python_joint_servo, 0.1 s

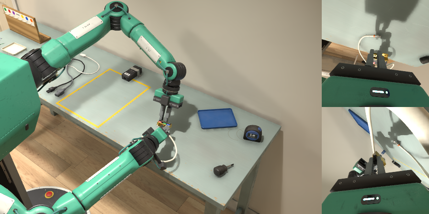R joints 60 -8 -73 69 -85 33 -97, 550 367 911, -3 95 -31, -58 -27 -77, 11. L joints -50 107 35 102 -56 65 -76, 512 428 897, -2 -42 -91, 100 2 -4, 11. Torso joints 571. Camera 991 -479 1836, -36 67 -65, 88 47 -1
right.servo_j([1.051, -0.142, -1.268, 1.208, -1.487, 0.575, -1.688])
right.gripper.move(0.011)
left.servo_j([-0.872, 1.872, 0.606, 1.776, -0.982, 1.141, -1.319])
left.gripper.move(0.011)
torso.move(0.571)

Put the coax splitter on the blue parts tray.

right.servo_j([1.049, -0.144, -1.265, 1.205, -1.485, 0.577, -1.720])
right.gripper.move(0.026)
left.servo_j([-0.872, 1.872, 0.606, 1.776, -0.983, 1.139, -1.318])
left.gripper.move(0.000)
